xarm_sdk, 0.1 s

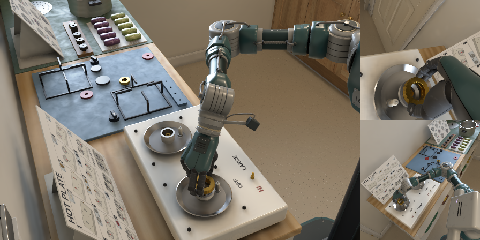R 573 -48 991, -1 0 -100, 80 60 -1, 49, tips 15 14 124, 23 78 125, 7 77 125, -10 43 56, -22 42 51. Base. Camera 902 529 1767, -32 -69 -65, -90 43 -2
arm.set_servo_cartesian([573.2, -48.0, 990.9, -179.5, -0.4, 127.0])
arm.set_gripper_position(434)
arm.move_thumb(14.6, 13.7, 124.2)
arm.move_index(23.0, 78.4, 125.3)
arm.move_middle(7.2, 77.1, 125.2)
arm.move_ring(-10.0, 43.0, 56.0)
arm.move_little(-21.7, 41.7, 50.7)
base.move(0.0, 0.0, 0.0)

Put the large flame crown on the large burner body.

arm.set_servo_cartesian([573.7, -48.4, 982.3, -179.6, -0.4, 126.9])
arm.set_gripper_position(302)
arm.move_thumb(15.9, 28.2, 122.4)
arm.move_index(22.6, 70.1, 124.3)
arm.move_middle(7.1, 70.2, 123.4)
arm.move_ring(-10.2, 43.3, 55.8)
arm.move_little(-21.4, 41.7, 50.6)
